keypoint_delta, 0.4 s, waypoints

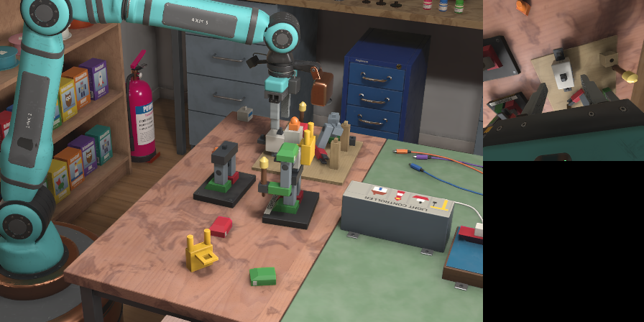R 96 823 1747, 0 100 0, 38 0 93, 65. Camera 937, 0 48 88, 100 0 0

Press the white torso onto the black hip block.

R500514500501499501501499501
